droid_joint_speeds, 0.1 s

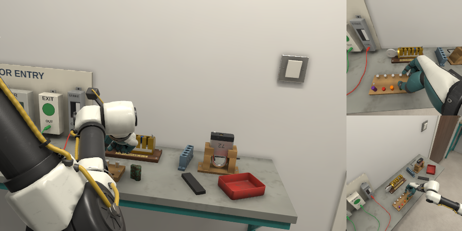R joints -9 33 117 28 -54 56, 455 -304 85, 27 51 -81, 88 -47 0, 13, tips 15 27 125, 15 66 126, 6 44 74, -10 40 66, -21 39 59. Torso joints 432. Base. Camera -321 -466 441, 96 -3 -29, -1 -100 7

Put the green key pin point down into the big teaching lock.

[-0.12, -0.19, -0.17, -0.07, 0.23, -0.20, 0.86, 0.000, 0.000, 0.000, 0.000, 0.000, 0.000, 0.000, 0.000, 0.000, 0.000, 0.000, 0.000, 0.000, 0.000, 0.000, 0.000, 0.000, 0.000, 0.00]
